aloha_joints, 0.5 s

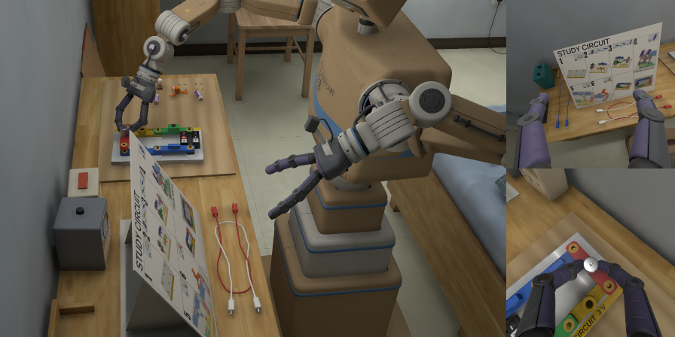R joints 102 23 -119 69 -33 10 -166, 613 -156 75, 44 39 -81, 67 -74 1, 17, tips 0 -17 145, 0 16 146. L joints 68 128 -28 144 -50 13 -146, 324 444 327, 81 -4 -58, -14 -98 -12, 126, tips 0 75 146, 0 -74 147. Torso joints 398. Base. Camera 528 1270 1016, -15 -78 -60, -99 15 5
[1.192, 2.239, -0.493, 2.515, -0.867, 0.227, -2.542, 1.00, 0.000, 0.075, 0.146, 0.000, -0.074, 0.147, 1.787, 0.403, -2.071, 1.213, -0.576, 0.176, -2.902, 0.13, 0.000, -0.017, 0.145, 0.000, 0.016, 0.146, 0.398, 0.000, 0.000, 0.000]

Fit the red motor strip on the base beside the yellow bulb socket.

[1.192, 2.239, -0.492, 2.515, -0.867, 0.227, -2.542, 1.00, 0.000, 0.075, 0.146, 0.000, -0.074, 0.147, 1.758, 0.398, -2.077, 1.198, -0.554, 0.167, -2.912, 0.01, 0.000, 0.006, 0.133, 0.000, -0.018, 0.126, 0.398, 0.000, 0.000, 0.000]
